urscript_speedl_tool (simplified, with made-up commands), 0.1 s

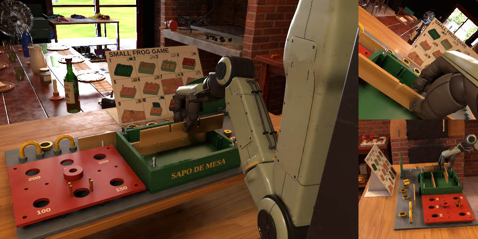R 28 376 840, -12 97 20, -49 -23 84, 1, tips 19 47 148, 31 66 149, 8 66 149, -13 52 68. Base. Camera 522, 1 39 92, 100 -3 0

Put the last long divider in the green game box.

speedl(in_tool([0.002, -0.008, 0.053, 0.40, 0.09, -0.07]), a=5)
rq_move(255)
set_thumb([0.000, 0.000, 0.000])
set_index([0.000, 0.000, 0.000])
set_middle([0.000, 0.000, 0.000])
set_ring([0.000, 0.000, 0.000])
set_base([0.000, 0.000, 0.00])
